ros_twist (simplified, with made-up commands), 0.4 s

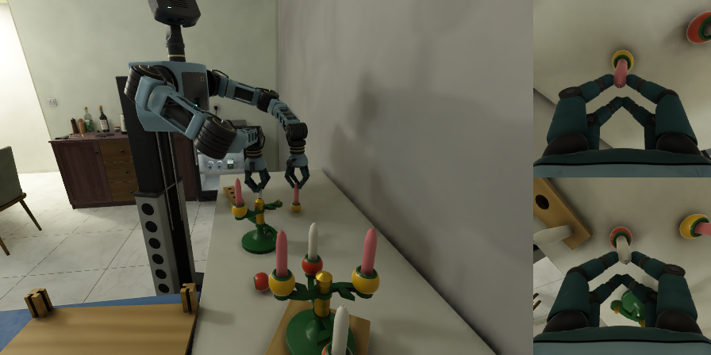R 337 5 118, 4 2 -100, 100 -3 4, 12, tips 19 -11 130, 19 17 131, -19 5 131, -19 -6 131. L 497 63 120, 4 -3 -100, -95 30 -4, 12, tips 19 11 130, 19 -17 130, -19 -5 131, -19 6 131. Base. Camera 584 -953 532, -20 92 -35, 98 20 -2

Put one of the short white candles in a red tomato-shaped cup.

right_twist: {linear: {x: 0.000, y: 0.000, z: 0.026}, angular: {x: 0.00, y: 0.00, z: 0.00}}
right_gripper: {position: 0.000}
right_thumb: {thumb_x: 0.000, thumb_y: 0.000, thumb_z: 0.000}
right_index: {index_x: 0.000, index_y: 0.000, index_z: 0.000}
right_middle: {middle_x: 0.000, middle_y: 0.000, middle_z: 0.000}
right_ring: {ring_x: 0.000, ring_y: 0.000, ring_z: 0.000}
left_twist: {linear: {x: 0.001, y: -0.001, z: 0.027}, angular: {x: 0.00, y: 0.00, z: 0.00}}
left_gripper: {position: 0.000}
left_thumb: {thumb_x: 0.000, thumb_y: 0.000, thumb_z: 0.000}
left_index: {index_x: 0.000, index_y: 0.000, index_z: 0.000}
left_middle: {middle_x: 0.000, middle_y: 0.000, middle_z: 0.000}
left_ring: {ring_x: 0.000, ring_y: 0.000, ring_z: 0.000}
cmd_vel: {linear: {x: 0.000, y: 0.000}, angular: {z: 0.000}}
